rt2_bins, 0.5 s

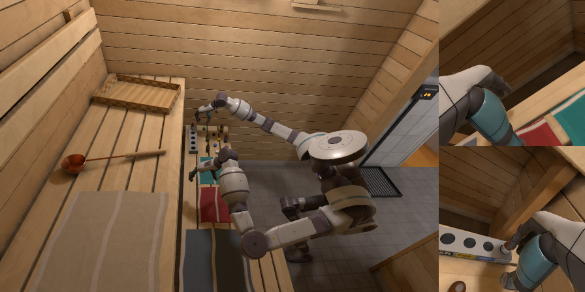R 825 -683 145, 2 -2 -100, 95 -30 2, 50, tips 22 23 153, 30 93 155, 6 93 155. L 814 -105 167, 0 0 -100, -100 0 0, 119, tips 22 14 152, 30 -130 154, 6 -130 154. Base. Camera 867 708 1230, -10 -71 -69, -99 4 11

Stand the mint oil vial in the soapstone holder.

0 56 157 128 128 128 129 147 128 128 128 128 128 128 128 128 128 128 128 128 128 128 128 0 128 128 128 128 128 128 128 128 128 128 128 128
